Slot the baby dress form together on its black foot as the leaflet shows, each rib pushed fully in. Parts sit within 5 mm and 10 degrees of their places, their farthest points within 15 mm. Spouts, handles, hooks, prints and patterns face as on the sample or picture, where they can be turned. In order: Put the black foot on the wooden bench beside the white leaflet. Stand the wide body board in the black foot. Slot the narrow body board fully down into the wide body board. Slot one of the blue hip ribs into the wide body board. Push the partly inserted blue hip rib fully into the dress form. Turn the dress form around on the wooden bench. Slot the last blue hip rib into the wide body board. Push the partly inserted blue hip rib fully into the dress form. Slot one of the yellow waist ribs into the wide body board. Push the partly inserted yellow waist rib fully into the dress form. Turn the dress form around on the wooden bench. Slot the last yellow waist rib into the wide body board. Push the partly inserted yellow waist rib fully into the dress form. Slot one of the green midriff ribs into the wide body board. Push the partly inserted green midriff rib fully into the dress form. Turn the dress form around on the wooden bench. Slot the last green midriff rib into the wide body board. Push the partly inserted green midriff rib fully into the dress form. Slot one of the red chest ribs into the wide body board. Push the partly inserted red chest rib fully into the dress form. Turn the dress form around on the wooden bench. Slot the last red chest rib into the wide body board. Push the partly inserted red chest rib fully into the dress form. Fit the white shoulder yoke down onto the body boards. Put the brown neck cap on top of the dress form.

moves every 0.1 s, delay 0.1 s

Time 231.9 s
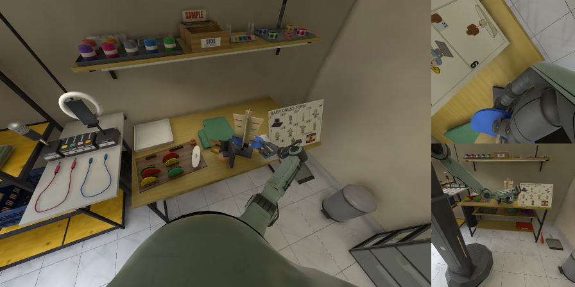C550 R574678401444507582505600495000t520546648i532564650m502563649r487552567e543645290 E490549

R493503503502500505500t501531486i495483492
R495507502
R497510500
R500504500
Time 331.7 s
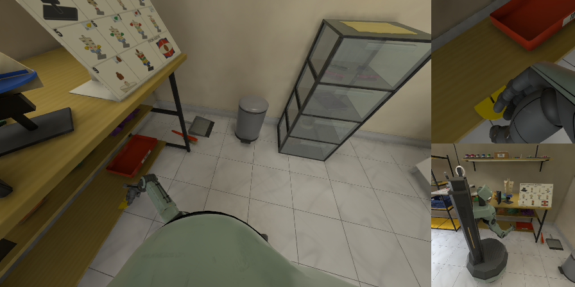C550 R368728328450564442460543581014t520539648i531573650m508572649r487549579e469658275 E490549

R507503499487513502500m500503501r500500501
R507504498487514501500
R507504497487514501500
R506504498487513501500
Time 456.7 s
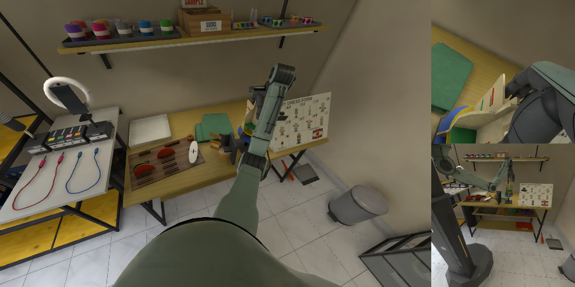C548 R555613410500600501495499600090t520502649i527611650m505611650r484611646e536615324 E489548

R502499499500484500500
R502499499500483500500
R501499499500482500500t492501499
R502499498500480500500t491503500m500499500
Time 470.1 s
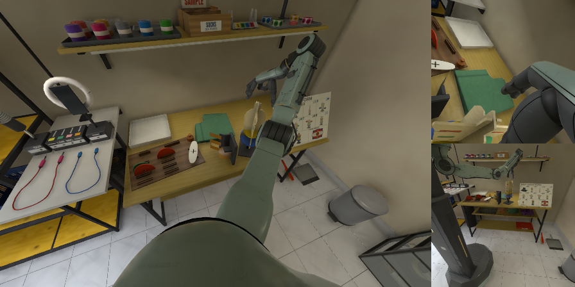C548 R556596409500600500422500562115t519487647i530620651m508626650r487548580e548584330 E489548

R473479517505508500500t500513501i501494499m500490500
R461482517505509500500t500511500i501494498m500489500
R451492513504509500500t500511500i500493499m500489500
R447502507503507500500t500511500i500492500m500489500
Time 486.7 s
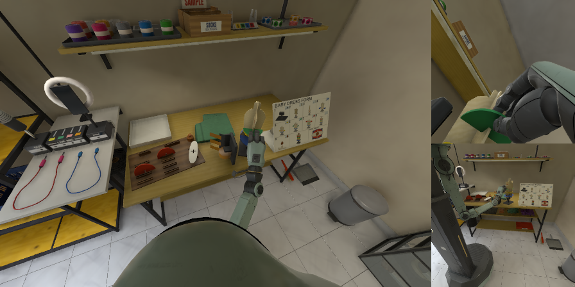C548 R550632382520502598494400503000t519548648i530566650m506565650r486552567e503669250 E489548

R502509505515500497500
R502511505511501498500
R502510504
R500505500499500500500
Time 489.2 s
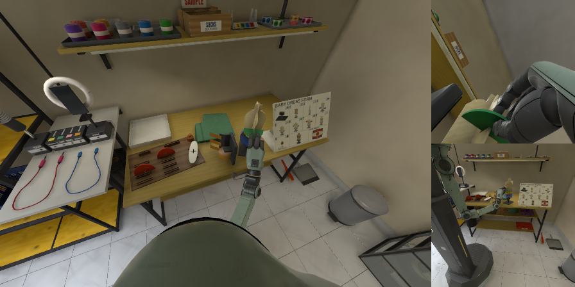C548 R550634380520490597491401492008t518542648i529570650m503570649r486552569e504669251 E489548

Rt501499500i501501500r500499506
R498500492499500500500m503500500r500499506
R496499482r500499505
R494497474496499497500i501500500r500499504
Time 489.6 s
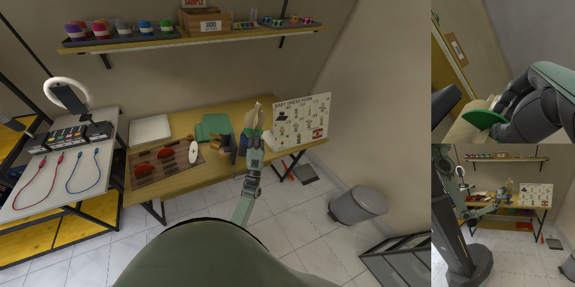C548 R549634377520491598491401493013t519540648i530572650m507572649r487549577e502669247 E489548

R493494471491499494500
R493493476489499493500
R495492486489500493500
R496493495489500493500
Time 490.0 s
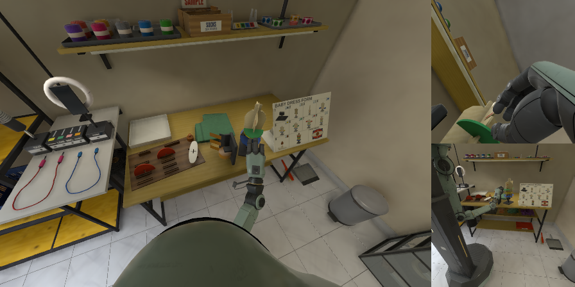C548 R546632367519502598483402505013t519540648i531572650m508572649r487549580e496669238 E489548

R497493499488500493500
R496493501489501493500
R496493501489501493500
R496493502489501493500
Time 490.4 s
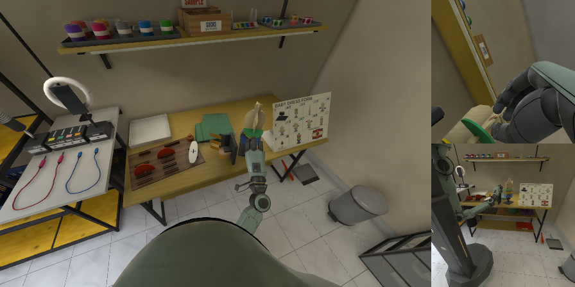C548 R545630366521517596473406522013t519540648i531572650m508572649r487549580e496669238 E489548

R496493504489502494500
R495493505489502494500
R495493505489502494500
R495493506489503494500
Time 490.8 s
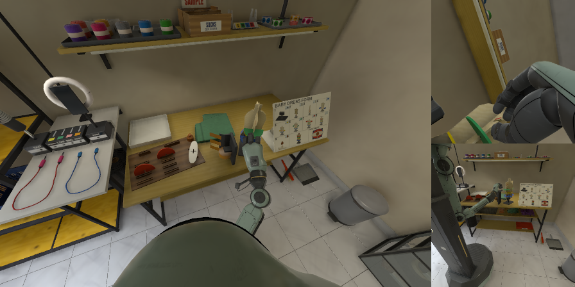C548 R543627368526531592465415538013t519540648i531572650m508572649r487549580e498669241 E489548

R495493507489504494500
R495493507489504494500
R494493508489505494500
R494493510489506494500
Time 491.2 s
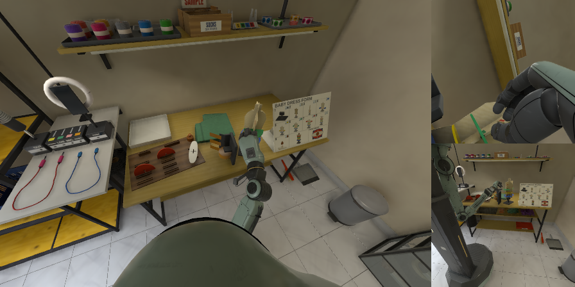C548 R541625370534543584460426554013t519540648i531572650m508572649r487549580e502669247 E489548

R493493511488506495500
R492494512488507495500
R492493513488509495500
R492493516487510494500
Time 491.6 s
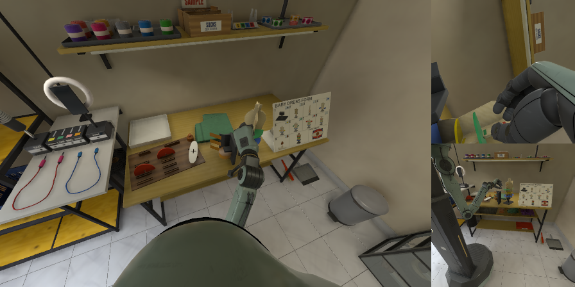C548 R538622375546553571462440570013t519540648i531572650m508572649r487549580e505668259 E489548

R492493518487511494500
R491494519487513495500
R491495519487514495500
R492495520487514495500
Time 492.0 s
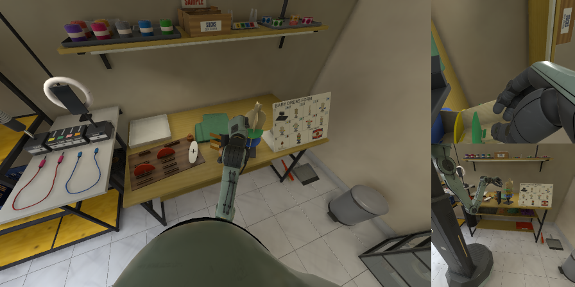C548 R535620382562561550472458586013t519540648i531572650m508572649r487549580e504662279 E489548

R493496520487514495500
R496498520487513496500
R500501519488513496500
R506505516491510496500
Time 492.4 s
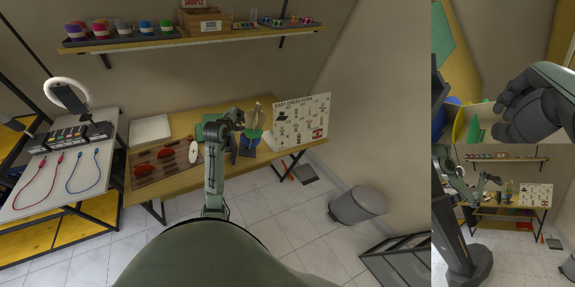C548 R534619390574564523489478597013t519540648i531572650m508572649r487549580e498653297 E489548

R510508513494507497500
R508506507497504499500
hold
hold
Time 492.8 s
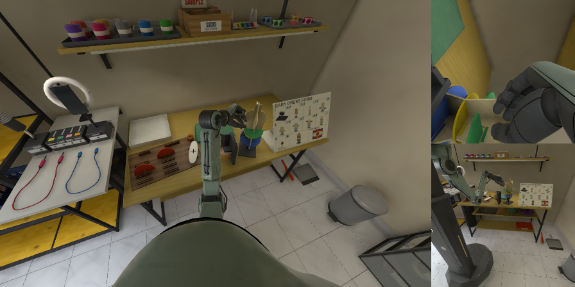C548 R537621394577563510498486599013t519540648i531572650m508572649r487549580e497651301 E489548

hold
Rt501498501i500505501m500501501
Rt500479503i501527501m501515502r500500507
Rt498452499i501556493m500544498r498511532
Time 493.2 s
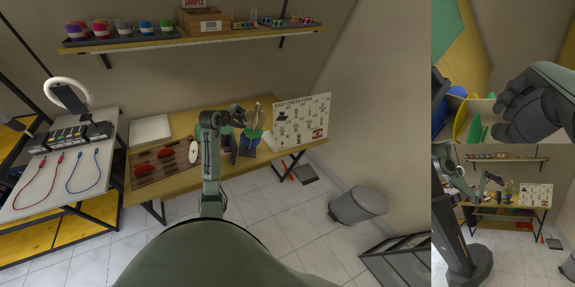C548 R537621394577563511498486599017t519538649i531575650m508573650r487549580e498651301 E489548

Rt498434487i500568481m499563488r496556554
Rt501437475i497554477m497562479r494598537
Rt501464481i495528483r497590510
Rt501482486i496512491r502550491
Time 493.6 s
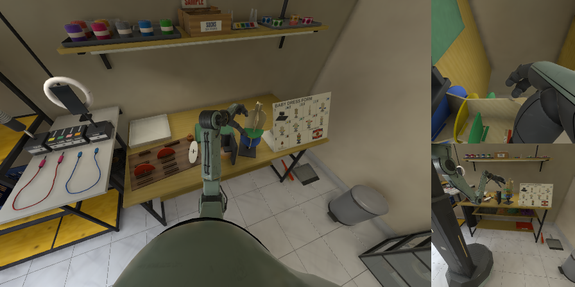C548 R537621394577563511498486599115t518470637i530648632m507642637r481621636e498651301 E489548

Rm499509493r503517492
Rt501496495r502509495
hold
hold
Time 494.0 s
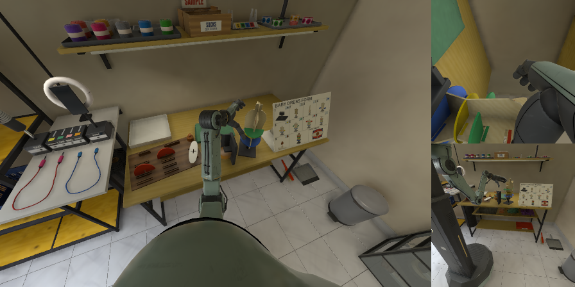C548 R537621394577563511498486599115t519456626i527655626m505655627r484654624e498651301 E489548

R506505501t500504502i500496504m500496504r500496504
R512510503t500507506i500492507m500492507r500492508
R515512504t500510510i500489510m500489510r500489510
R516512504t500511510i500489510m500489510r500490509
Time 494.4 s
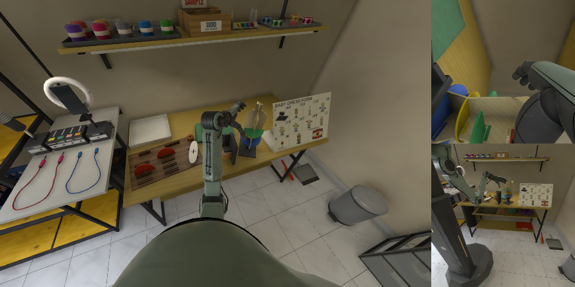C548 R540624395577563511498486599115t519461630i527650631m505650632r484650628e500652299 E489548

R517513503t500506505i500495504m500495504r500495504
R516512503500500500500t500502501i500496503m500496503r500496503
R514511502
R512510501t500502501i500497503m500496503r500497502
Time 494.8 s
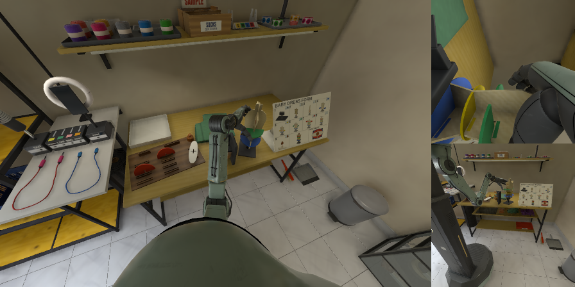C548 R547629396577563510498486599115t519468637i527642638m505642639r484642635e503653297 E489548

R505505500501499500500t500506503i500494504m500494504r500495504
R499499498501498500500t500508505i500491506m500491506r500492506
R497497497501498500500t500507505i500489507m500490507r500490507
Rt500507504i500489506m500489506r500489506
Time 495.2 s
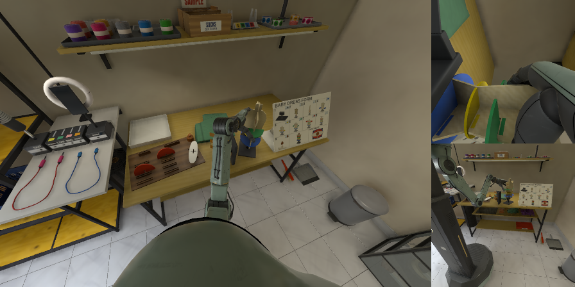C548 R549631396577563512496485599115t519475641i527635644m505635645r484636640e504654295 E489548

R499499501t500506503i500489505m500489504r500501499
R500499502500499500500t500508504i500498501m500489502
R500499502501498500500t500495497m500490501
R501499502m500490500
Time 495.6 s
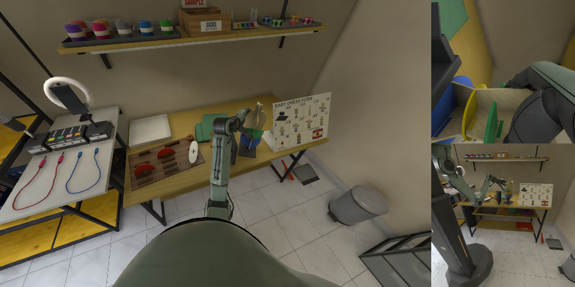C548 R548630396577563514494484599115t519479644i527628648m505619650r484635641e504654295 E489548

R501499502501499501500m500490500
R500499502501498501500m500489500
R500499502m500489500
R500499502500499500500m500489500
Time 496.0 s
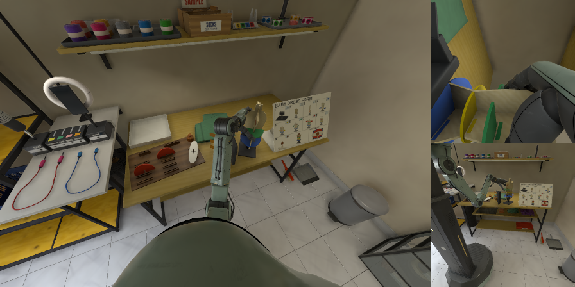C548 R548630397576563517493483598115t519474640i527628648m506607650r484635640e504654295 E489548

R500499501501498500500m500489500
R500499501t500502501i500498501m499500500
R500500501501498500500t500510504i500493503m500500499r500499500
R500500501502497500500t500522506i500486504m500497499r500497501
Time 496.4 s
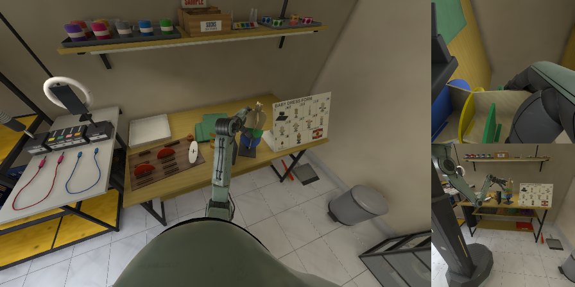C548 R548630398575563519491482598115t520474640i527626649m505602650r484635640e505654295 E489548

R500500501502497500500t500532507i500481504m500490498r500496501
R501500502502497500500t500528505i499483503m500488498
Rt500525504i499484502m500489499r500498501
R502501499501499500500t500524503i499488500m500492499
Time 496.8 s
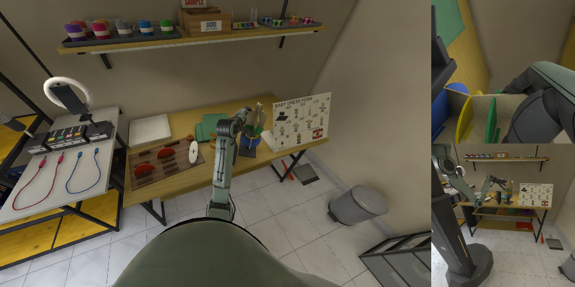C548 R548630399575562523487480597088t519495647i527610653m505594649r484631641e505655294 E489548

Rt501532505i500480497m500484498
Rt501529504i500483496m500484498r500498501
Ri500491497m501482497
Rt500521501i500498499m501486497
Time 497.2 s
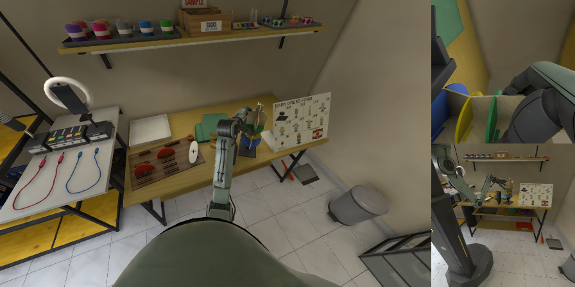C548 R548629399575562523487480597072t519502651i527594651m504592650r484630642e505655294 E489548

Rt500507501i500500501m500495499r500501500
R503503501t500499499i500502501m500500499r500502499
Rt500499500m500501499r500502499
Rt499500500i500501500m500501499r500502498
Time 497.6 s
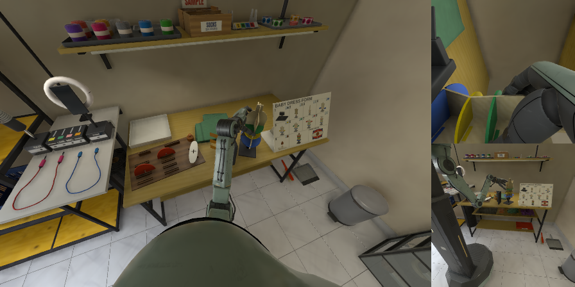C548 R548630399575562523487480597076t520500650i527597651m505593650r484630642e505655294 E489548

Rt499500500i500501500m500501500r500502498
Rt500499500i500503500m500503500r500504497
R500500500t500492498i500507499m500508500r500508495
Rt500484494i500511498m500515500r500511494
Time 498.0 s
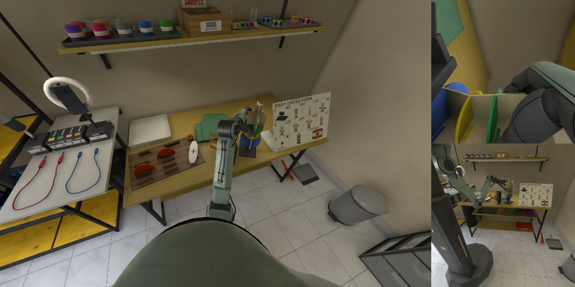C548 R549630399575562524486479597081t519497650i527600651m505596650r484634639e505655293 E489548

Rt500487495m500516500
Rt500493497i500507499m500514500r500504498
Rt500499500i500507500r500500501
Rt500501501i500506500r500498501
